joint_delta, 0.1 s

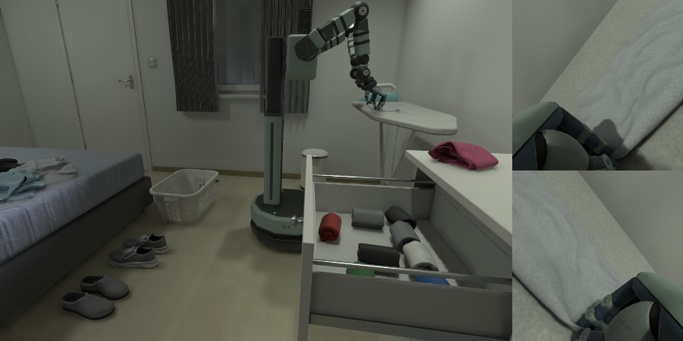R joints 129 -9 14 123 16 30 19, 469 -125 897, 1 1 -100, 100 -2 1, 0, tips 13 27 104, 18 38 104, 4 38 105, -10 38 102. L joints 123 11 31 122 34 32 6, 471 122 900, 0 -1 -100, -100 2 0, 0, tips 10 -31 105, 14 -42 105, 3 -41 105, -11 -38 102. Torso joints 766. Base. Camera 87 -1791 1066, -16 93 -32, 99 17 0

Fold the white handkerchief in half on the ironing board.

Rt502517494i498491496m500495497r500501500 L500501499498499498498501t505477491i502511496m501505498r500500500 B500500500
